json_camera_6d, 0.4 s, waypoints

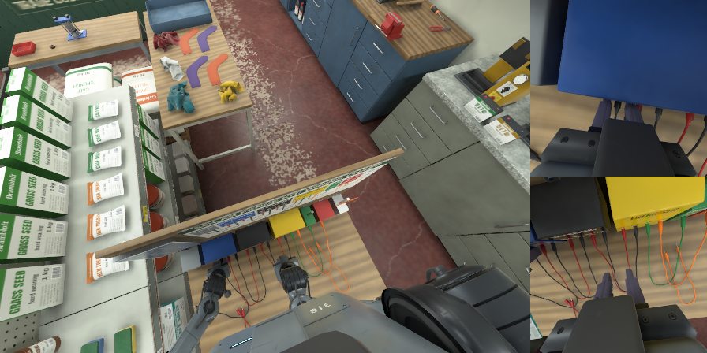R 76 366 761, -6 19 98, 94 -31 12, 26. L -220 439 897, -12 2 99, 94 -31 12, 26. Base. Camera 1060, 0 -36 -93
{"right": {"position": [0.076, 0.366, 0.761], "rotation": [-0.329, -0.930, 0.163, 0.942, -0.312, 0.121], "gripper": 0.026}, "left": {"position": [-0.220, 0.439, 0.897], "rotation": [-0.310, -0.951, -0.021, 0.943, -0.310, 0.120], "gripper": 0.026}, "base": [0.000, 0.000, 0.000]}

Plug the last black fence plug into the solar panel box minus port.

{"right": {"position": [0.076, 0.366, 0.761], "rotation": [-0.329, -0.930, 0.163, 0.942, -0.312, 0.121], "gripper": 0.026}, "left": {"position": [-0.222, 0.447, 0.866], "rotation": [-0.348, -0.937, -0.026, 0.928, -0.349, 0.134], "gripper": 0.026}, "base": [0.000, 0.000, 0.000]}
